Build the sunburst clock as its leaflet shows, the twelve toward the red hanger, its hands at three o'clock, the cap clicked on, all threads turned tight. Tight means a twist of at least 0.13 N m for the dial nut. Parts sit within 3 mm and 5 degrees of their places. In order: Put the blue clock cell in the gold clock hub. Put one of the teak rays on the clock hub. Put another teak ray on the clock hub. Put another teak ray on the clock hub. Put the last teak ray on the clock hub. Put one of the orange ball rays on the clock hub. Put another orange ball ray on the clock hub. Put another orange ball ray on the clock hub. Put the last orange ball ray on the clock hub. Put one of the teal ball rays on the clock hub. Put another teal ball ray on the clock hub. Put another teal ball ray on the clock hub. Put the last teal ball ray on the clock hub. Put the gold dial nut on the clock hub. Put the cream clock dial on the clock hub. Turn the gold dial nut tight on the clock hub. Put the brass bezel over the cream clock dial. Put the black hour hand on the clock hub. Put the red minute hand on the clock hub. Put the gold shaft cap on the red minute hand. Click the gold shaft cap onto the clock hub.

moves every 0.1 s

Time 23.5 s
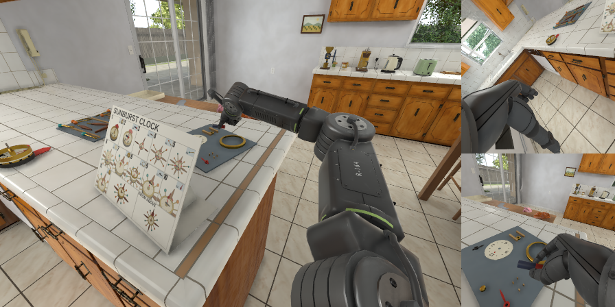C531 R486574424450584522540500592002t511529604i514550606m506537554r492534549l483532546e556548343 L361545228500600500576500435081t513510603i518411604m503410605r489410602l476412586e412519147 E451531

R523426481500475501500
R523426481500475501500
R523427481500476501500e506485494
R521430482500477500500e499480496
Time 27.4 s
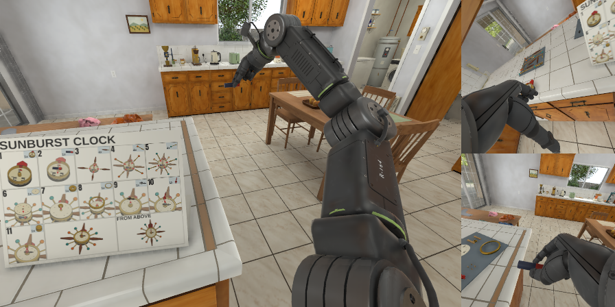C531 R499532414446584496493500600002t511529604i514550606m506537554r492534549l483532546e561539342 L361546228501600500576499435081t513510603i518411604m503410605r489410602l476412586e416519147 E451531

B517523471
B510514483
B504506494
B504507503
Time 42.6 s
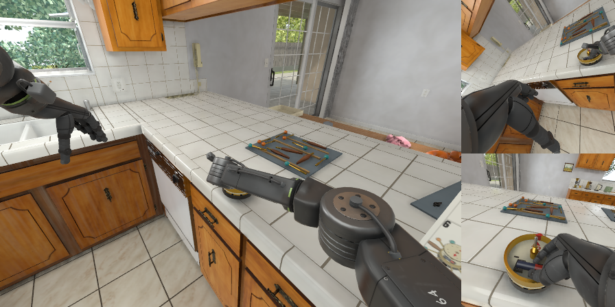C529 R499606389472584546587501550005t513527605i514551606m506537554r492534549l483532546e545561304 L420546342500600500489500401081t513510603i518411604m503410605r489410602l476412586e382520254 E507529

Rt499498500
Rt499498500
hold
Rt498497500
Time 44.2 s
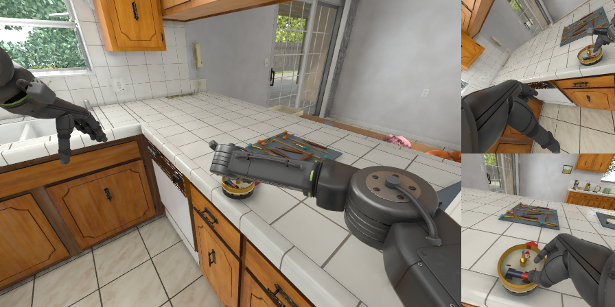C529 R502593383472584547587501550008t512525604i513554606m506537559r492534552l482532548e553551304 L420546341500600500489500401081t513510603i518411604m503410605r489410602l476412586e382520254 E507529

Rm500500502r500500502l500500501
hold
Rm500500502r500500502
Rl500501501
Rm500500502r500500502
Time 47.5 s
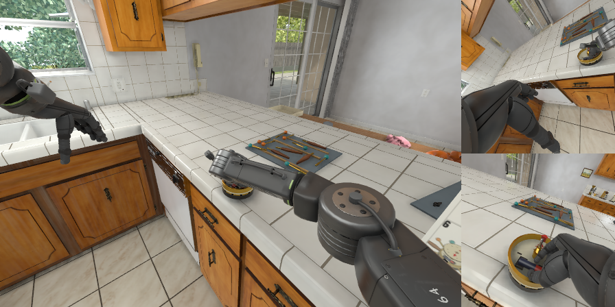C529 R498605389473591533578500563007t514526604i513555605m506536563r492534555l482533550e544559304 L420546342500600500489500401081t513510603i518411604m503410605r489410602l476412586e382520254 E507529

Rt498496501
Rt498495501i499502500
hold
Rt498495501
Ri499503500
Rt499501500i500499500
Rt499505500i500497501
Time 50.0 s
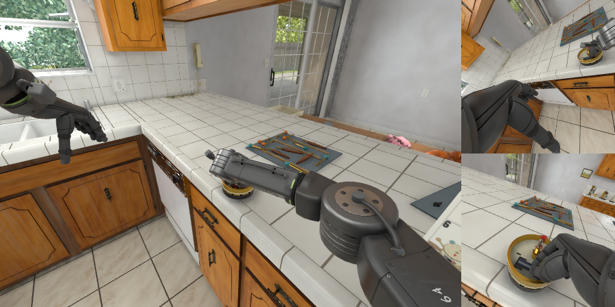C529 R499605389473590533578500563000t514534604i514546605m506537557r492534551l482534545e545558304 L420546342500600500489500401081t513510603i518411604m503410605r489410602l476412586e383520254 E507529

hold
hold
R501499499500500500500
Rt498505499i501494498m500500499r499501499
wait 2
R501499499t498506498
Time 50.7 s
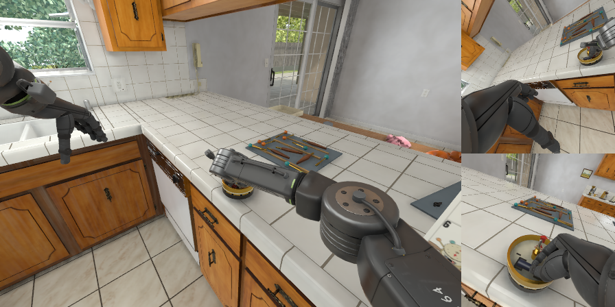C529 R499604389473591533578500563000t514534604i514545605m506537556r491535550l482534545e545558304 L420546342500600500489500401081t513510603i518411604m503410605r489410602l476412586e383520254 E507529

hold
Rt500506498i501494498
R501500498
hold
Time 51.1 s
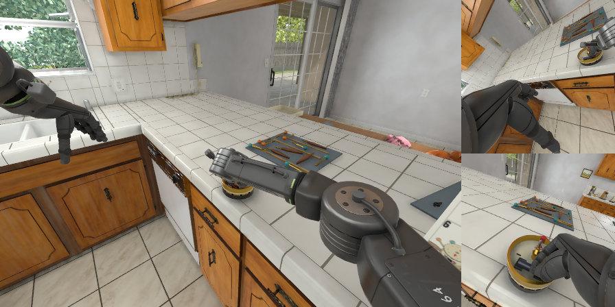C529 R499604389473591533578500563000t513534604i515544605m506537556r491535550l482534545e545558304 L420546342500600500489500401081t513510603i518411604m503410605r489410602l476412586e383520254 E507529

R501499499
hold
hold
Ri500495498
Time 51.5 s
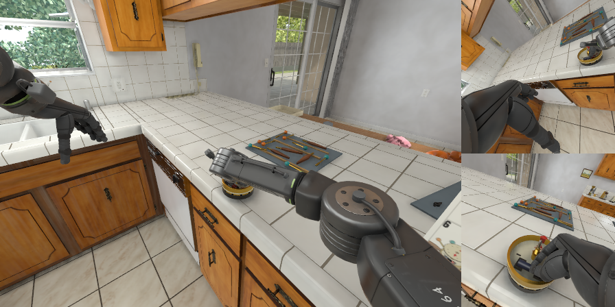C529 R499604389473591533578500563000t513534604i515544605m506537556r491535550l482534545e545558304 L420546342500600500489500401081t513510603i518411604m503410605r489410602l476412586e382520254 E507529

Rt500505498
Rt500500499i500500499m500500502r500500502l500500501
Rt500494500i499507500m500500505l500500502
Rt499491501i498510501r501498503l501499504
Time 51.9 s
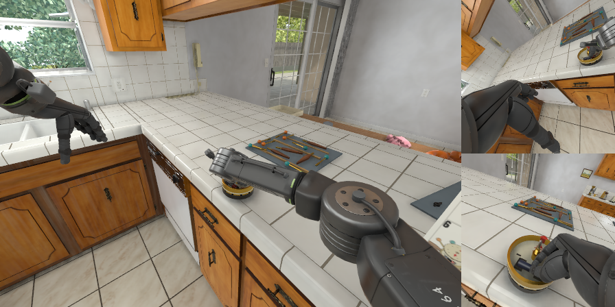C529 R499604389473591533578500563000t513533603i514545604m506536558r491535551l481534546e545558304 L420546341500600500489500401081t513510603i518411604m503410605r489410602l476412586e383520254 E507529

Rm499500504r500498503l501498503
Rr500499503
Rl500500501
Rl500500501
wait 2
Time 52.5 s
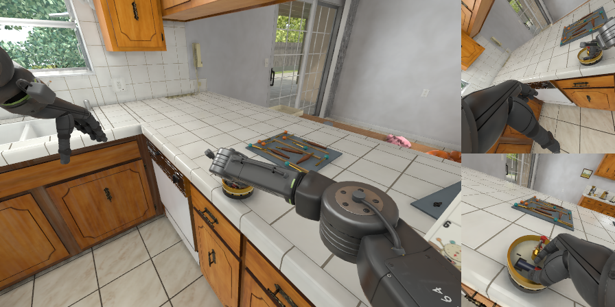C529 R499604389473591533578500563007t512526605i513553606m505537562r492533555l482533550e545558304 L420546341500600500489500401081t513510603i518411604m503410605r489410602l476412586e382520254 E507529

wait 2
R501498498
R501496497
R502492496
R504487495
R506481492
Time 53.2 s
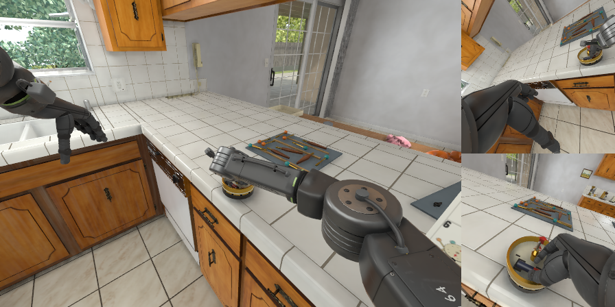C529 R499602388473591533578500563007t512525605i513553606m505537562r492533555l482533550e546557304 L420546341500600500489500401081t513510603i518411604m503410605r489410602l476412586e382520254 E507529

R508475490
R509471488
R509469487e514477498
R509472489e510473497
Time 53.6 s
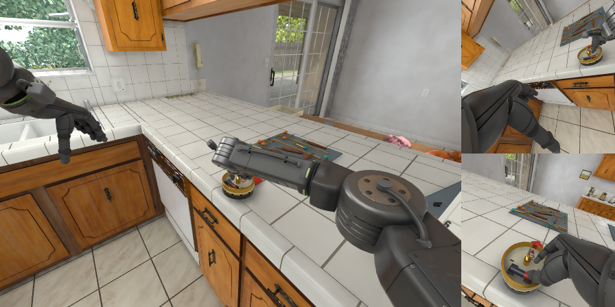C529 R501595386473590533578500563007t512525605i513553606m505537562r492533555l482533550e551551304 L420546341500600500489500401081t513510603i518411604m503410605r489410602l476412586e382520254 E507529

R506481492e505482498
Re501491499
hold
hold
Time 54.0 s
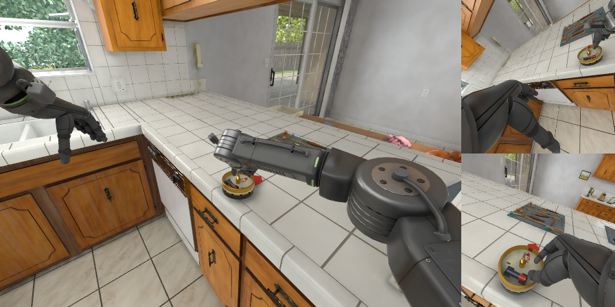C529 R502589384473590533578500563007t512525605i513553606m505537562r492533555l482533550e553547303 L420546342500600500489500401081t513510603i518411604m503410605r489410602l476412586e382520254 E507529

hold
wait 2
R512499504e502495499
R524499511e506494499
R541499520e514498499
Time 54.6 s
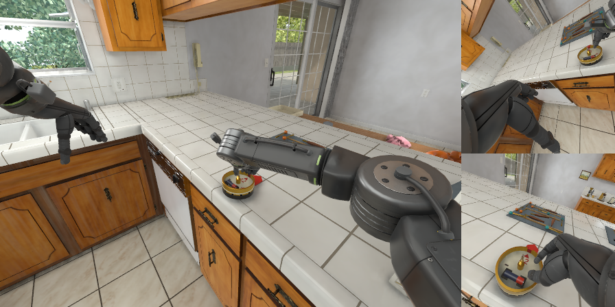C529 R504589384473591533578500563007t512525605i513553606m505537562r492533555l482533550e554545303 L420546341500600500489500401081t513510603i518411604m503410605r489410602l476412586e383520254 E507529

R552499526e517503500
R558499530
R558499530
R550499526
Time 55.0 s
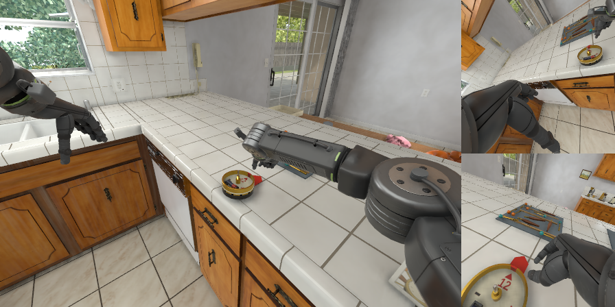C529 R522589395473591533578500563007t512525605i513553606m505537562r492533555l482533550e560547303 L420546341500600500489500401081t513510603i518411604m503410605r489410602l476412586e382520254 E507529

R539499519
R525499511
hold
hold
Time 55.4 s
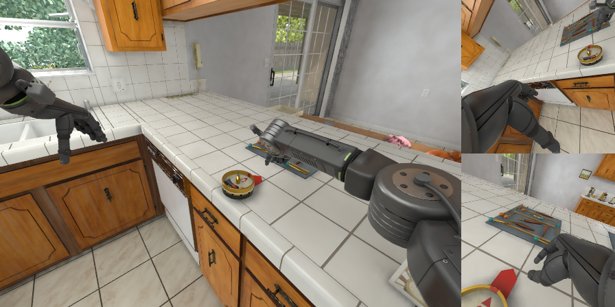C529 R532589400473591533578500563007t512525605i513553606m505537562r492533555l482533550e561549303 L420546341500600500489500401081t513510603i518411604m503410605r489410602l476412586e382520254 E507529

hold
hold
hold
hold
B502501503
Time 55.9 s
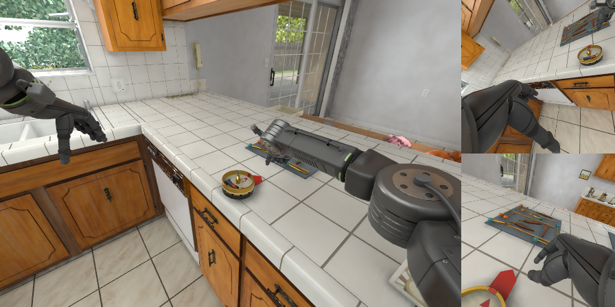C529 R532589400473591533578500563007t512525605i513553606m505537562r492533555l482533550e562549303 L420546341500600500489500401081t513510603i518411604m503410605r489410602l476412586e382520254 E507529

B509504511
B519509522
B528514533
B536519543
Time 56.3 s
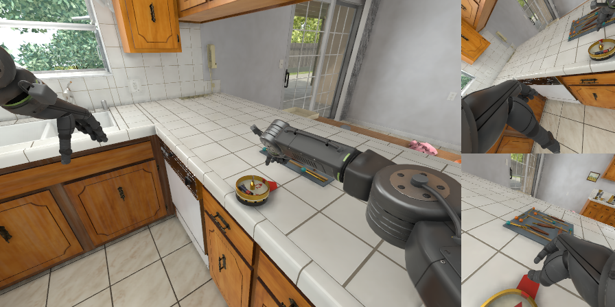C528 R532589401473590533578500563007t512525605i513553606m505537562r492533555l482533550e562549301 L420546342500600500489500401081t513510603i518411604m503410605r489410602l476412586e383520255 E507529

B542523551
R499499499500500499500 B547525557
B550527561
B552528562
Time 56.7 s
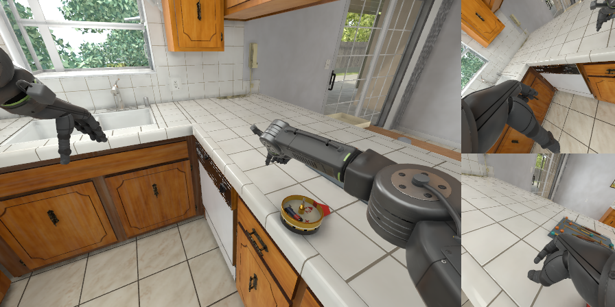C529 R532589400474591533578500563007t512525605i513553606m505537562r492533555l482533550e561549303 L420546342500600500489500401081t513510603i518411604m503410605r489410602l476412586e382520254 E507529

B551527561
B548525558
R501498497 B543523553
B537520546
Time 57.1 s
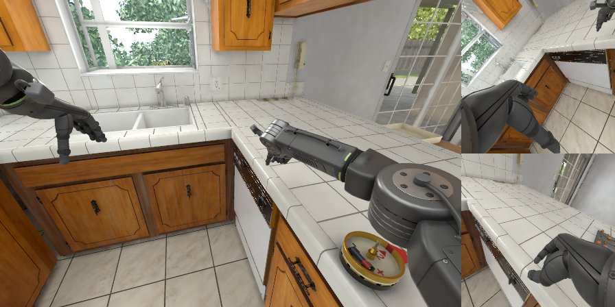C529 R532590400474591533578500563007t512525605i513553606m505537562r492533555l482533550e562549302 L420546341500600499489499401081t513510603i518411604m503410605r489410602l476412586e382520252 E507529

B529515536
B521510525
B512506513
B506502505
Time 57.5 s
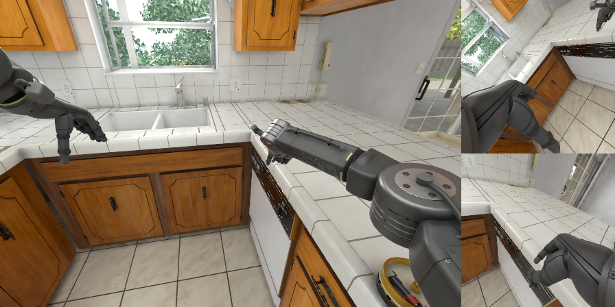C529 R533589400474591533578499563007t512525605i513553606m505537562r492533555l482533550e563548301 L421546341500600500489500401081t513510603i518411604m503410605r489410602l476412586e383520252 E507529

B508500503
B516499505
B525500509
B533500512
